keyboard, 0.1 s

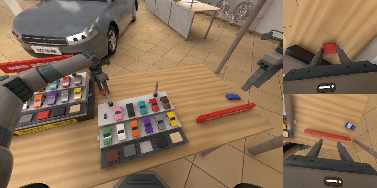R 515 360 370, 0 100 0, 96 0 30, 64. L -266 569 537, 0 100 0, 83 0 -56, 55. Base. Head 0 48. Camera 597, 0 75 67, 100 0 0

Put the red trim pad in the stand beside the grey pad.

L> d16 r15 s10 q2 x10
